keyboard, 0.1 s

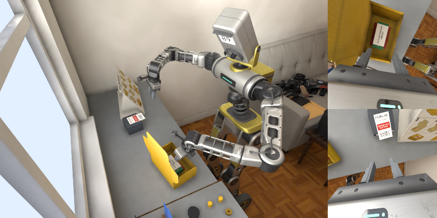R -133 723 1068, -19 97 13, -43 -20 88, 40. L 26 820 651, -22 91 34, 81 -3 59, 60. Base. Camera 1000, -5 62 78, 100 8 0

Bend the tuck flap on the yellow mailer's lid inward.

R> a7 r1 s27 k3 e5 L> d3 r9 s9 x5
